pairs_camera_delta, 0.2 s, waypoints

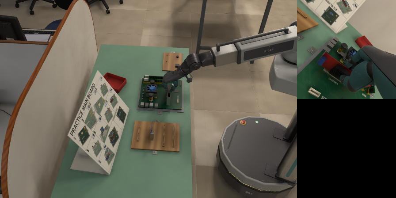R 114 -49 1683, -4 70 71, -100 -8 3, 6, tips 15 36 121, 23 57 122, 6 57 123, -8 28 64, -17 31 56. Base. Camera 1228, 0 -71 -71

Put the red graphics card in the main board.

position x=+0 y=+3 z=+3 rotation rx=+0.2 ry=+0.4 rz=-0.3 grip=-6 thumb thumb_x=+9 thumb_y=+45 thumb_z=-32 index index_x=-5 index_y=-24 index_z=-11 middle middle_x=-2 middle_y=-25 middle_z=-16 ring ring_x=+0 ring_y=+0 ring_z=-2 little little_x=+0 little_y=+0 little_z=+2 | base forward=+0 left=+0 turn_left=+0.0
